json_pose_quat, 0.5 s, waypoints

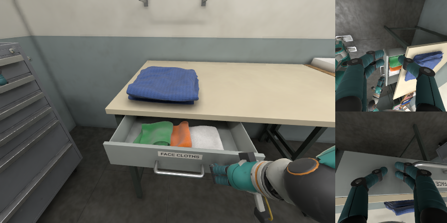R 437 -126 706, 60 19 -78, -30 95 0, 16, tips 0 -17 145, 12 16 146, -12 16 146. L 408 387 950, 34 -21 -91, 94 1 35, 30, tips 0 24 146, 12 -23 147, -12 -23 147. Base. Head 6 34. Camera 196 9 1061, 82 8 -56, 10 -100 0
{"right": {"position": [0.437, -0.126, 0.706], "rotation": [0.328, -0.141, 0.933, 0.052], "gripper": 0.016, "thumb": [0.000, -0.017, 0.145], "index": [0.012, 0.016, 0.146], "middle": [-0.012, 0.016, 0.146]}, "left": {"position": [0.408, 0.387, 0.950], "rotation": [0.201, 0.701, 0.683, 0.049], "gripper": 0.030, "thumb": [0.000, 0.024, 0.146], "index": [0.012, -0.023, 0.147], "middle": [-0.012, -0.023, 0.147]}, "base": [0.000, 0.000, 0.000], "head": [0.097, 0.599]}

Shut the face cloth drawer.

{"right": {"position": [0.531, -0.127, 0.706], "rotation": [0.384, -0.141, 0.910, 0.059], "gripper": 0.018, "thumb": [0.000, -0.019, 0.146]}, "head": [0.095, 0.599]}
